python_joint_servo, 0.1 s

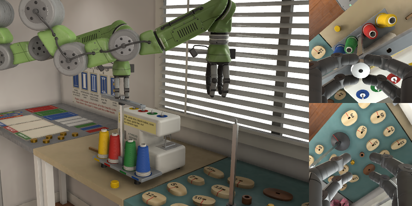R joints 45 32 61 24 109 160 15, 464 -587 391, 0 0 -100, 66 75 0, 30, tips 19 -23 147, 18 23 146, -18 23 146, -18 -23 146. L joints -50 8 82 17 127 138 50, 402 -182 312, 0 0 -100, 61 80 0, 6, tips 18 12 129, 18 -11 130, -18 -10 130, -18 11 131. Torso joints 848. Base. Camera -457 -1275 606, 67 71 -22, 73 -69 1
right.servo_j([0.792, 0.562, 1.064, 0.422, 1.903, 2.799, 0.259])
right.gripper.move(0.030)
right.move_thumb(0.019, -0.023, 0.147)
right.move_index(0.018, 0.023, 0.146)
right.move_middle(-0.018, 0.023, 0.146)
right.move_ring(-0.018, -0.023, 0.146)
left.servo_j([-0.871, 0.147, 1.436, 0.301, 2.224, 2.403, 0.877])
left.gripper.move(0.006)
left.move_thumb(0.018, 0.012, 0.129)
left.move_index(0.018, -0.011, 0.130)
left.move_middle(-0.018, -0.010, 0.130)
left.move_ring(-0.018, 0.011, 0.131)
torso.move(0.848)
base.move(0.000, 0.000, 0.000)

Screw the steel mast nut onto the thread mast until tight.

right.servo_j([0.792, 0.570, 1.074, 0.405, 1.897, 2.805, 0.253])
right.move_middle(-0.018, 0.022, 0.146)
left.servo_j([-0.870, 0.155, 1.467, 0.253, 2.236, 2.388, 0.408])
left.gripper.move(0.000)
left.move_thumb(0.018, 0.007, 0.126)
left.move_index(0.018, 0.000, 0.124)
left.move_middle(-0.018, 0.001, 0.123)
left.move_ring(-0.018, -0.001, 0.124)
torso.move(0.843)
